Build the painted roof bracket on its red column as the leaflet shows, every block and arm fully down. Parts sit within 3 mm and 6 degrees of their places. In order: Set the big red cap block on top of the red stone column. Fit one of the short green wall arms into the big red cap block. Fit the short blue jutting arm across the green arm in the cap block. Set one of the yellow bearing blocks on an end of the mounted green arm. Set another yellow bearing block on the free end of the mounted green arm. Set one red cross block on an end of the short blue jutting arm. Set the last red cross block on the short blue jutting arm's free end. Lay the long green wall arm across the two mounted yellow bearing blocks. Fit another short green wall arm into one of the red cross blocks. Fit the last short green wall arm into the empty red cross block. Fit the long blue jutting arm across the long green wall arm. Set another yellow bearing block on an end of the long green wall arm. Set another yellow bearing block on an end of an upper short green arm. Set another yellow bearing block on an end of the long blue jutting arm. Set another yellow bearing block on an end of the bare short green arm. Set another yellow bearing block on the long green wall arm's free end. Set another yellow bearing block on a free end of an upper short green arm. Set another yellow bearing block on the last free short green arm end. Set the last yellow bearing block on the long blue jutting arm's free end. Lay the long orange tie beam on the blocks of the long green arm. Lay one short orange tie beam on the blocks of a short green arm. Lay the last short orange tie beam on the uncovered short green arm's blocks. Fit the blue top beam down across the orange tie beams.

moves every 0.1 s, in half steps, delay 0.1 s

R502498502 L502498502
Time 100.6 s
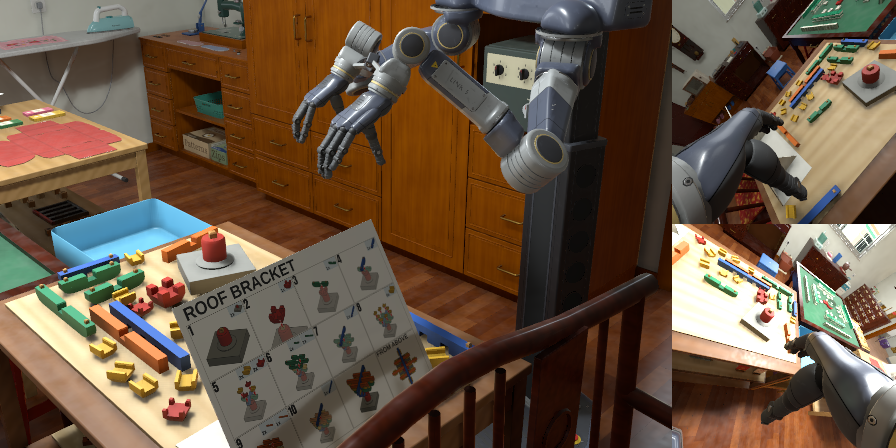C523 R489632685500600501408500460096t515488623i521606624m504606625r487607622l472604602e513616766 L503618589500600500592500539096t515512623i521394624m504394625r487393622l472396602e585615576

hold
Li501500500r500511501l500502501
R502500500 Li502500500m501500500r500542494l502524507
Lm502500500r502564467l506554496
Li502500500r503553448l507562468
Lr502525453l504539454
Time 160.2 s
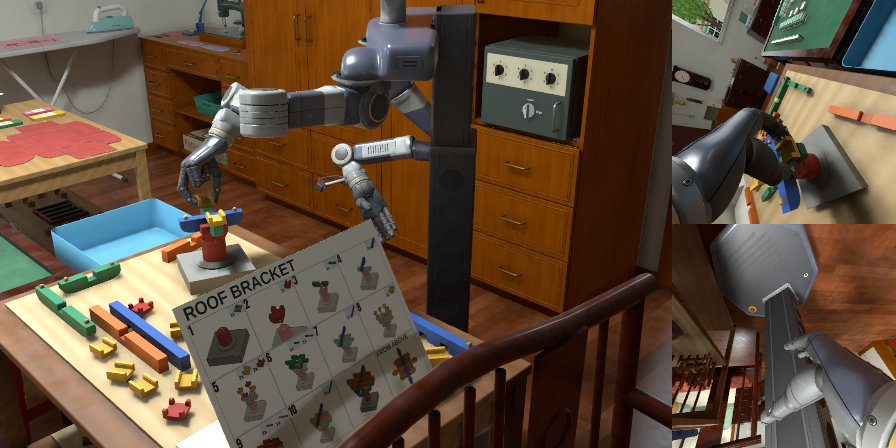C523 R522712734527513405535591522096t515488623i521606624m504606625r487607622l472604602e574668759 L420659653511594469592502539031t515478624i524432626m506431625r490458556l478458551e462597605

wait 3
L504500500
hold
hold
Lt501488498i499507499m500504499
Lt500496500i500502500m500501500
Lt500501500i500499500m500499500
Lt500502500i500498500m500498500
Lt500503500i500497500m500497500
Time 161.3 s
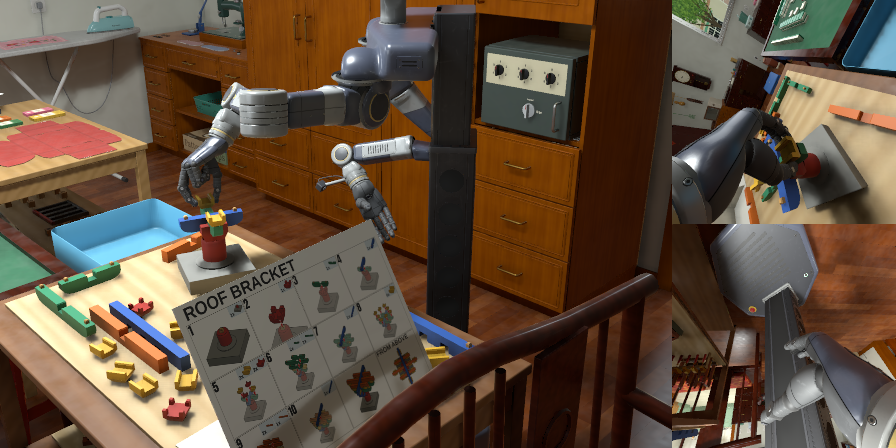C523 R522712734527513405535591522096t515488623i521606624m504606625r487607622l472604602e574668759 L420659653511594469592502539035t515480624i525431626m506430625r490458556l478458551e462597605

Lt500504500i500496500m500496500
Lt500505500i500493500m500494500r500501502l501502502
Lt500502500i499494499r500502506l500501503
Lr500500505l500501504
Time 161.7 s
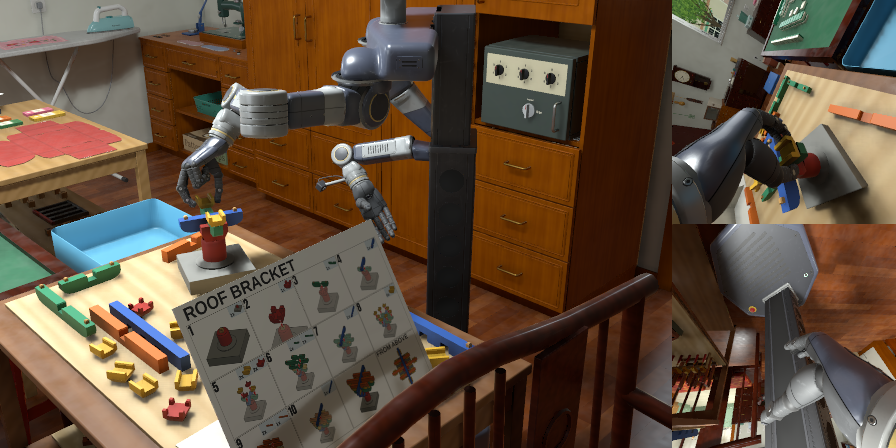C523 R522712734527513405535591522096t515488623i521606624m504606625r487607622l472604602e574668759 L420659653511594469592502539045t515484624i524424626m506424625r490459558l478459553e463597605

Lr500501503l500501503
Lr500500502l501503504
L502494502r500500502l501501504
L502488502500502502500i500501500r500500502l501501503
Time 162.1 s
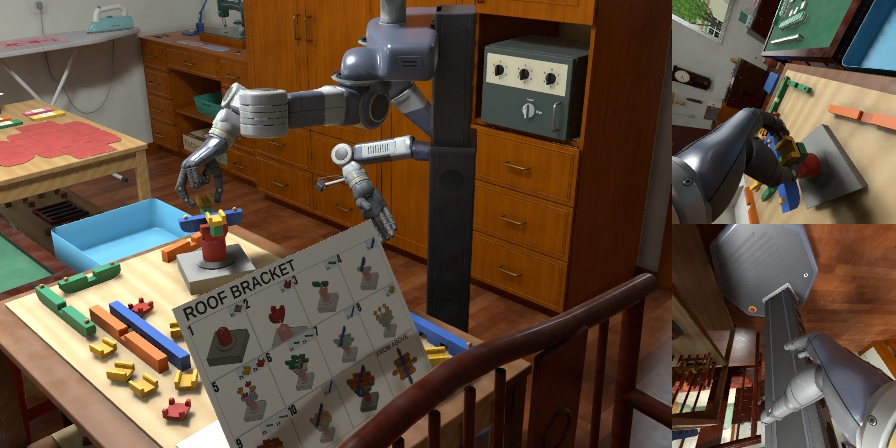C523 R522712734527513405535591522096t515488623i521606624m504606625r487607622l472604602e574668759 L420659653511594469592502539046t515484624i524423625m506423625r490459563l479461557e463597605

L502482500502504506500r500500502
L502478500505506510500r500500502l500500501
L502476500507510514500r500500502
L500476500509516515500
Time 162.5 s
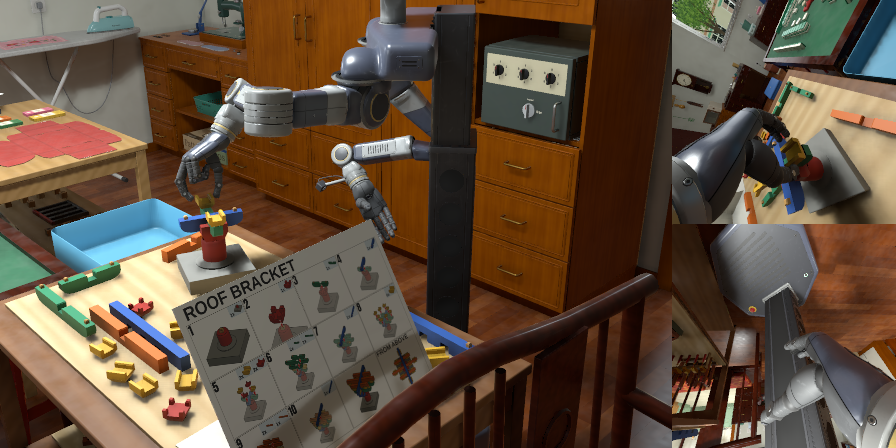C523 R522712734527513405535591522096t515488623i521606624m504606625r487607622l472604602e574668759 L420655653505595471593506535045t515483624i524423625m506423625r490459565l479461559e465596604

L496476498511520519500r500501501e556496462
L492476495516522523500e571502459
L481478487518526523500
L471480482521528519500
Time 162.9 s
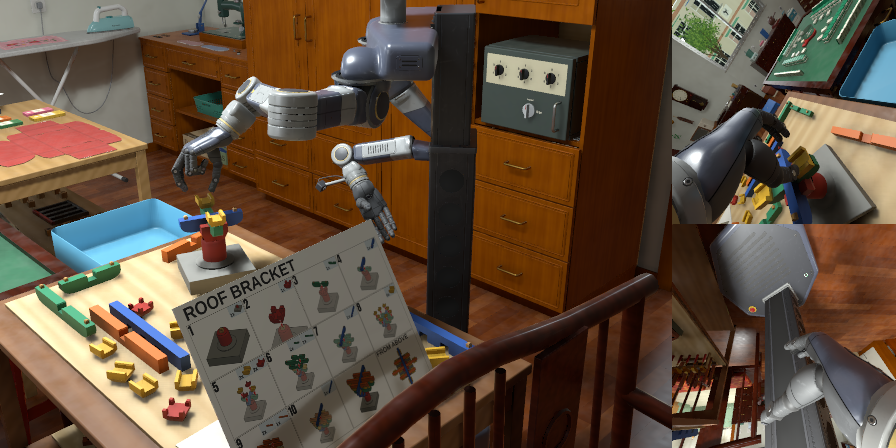C523 R522712734527513405535591522096t515488623i521606624m504606625r487607622l472604602e574667759 L417650652486597481596518522045t515483624i524423625m506423625r490460566l479461559e477596596

L460484473521528513500
L450490465519528507500
L447500459516528501500e557516486
L451510457516530497500
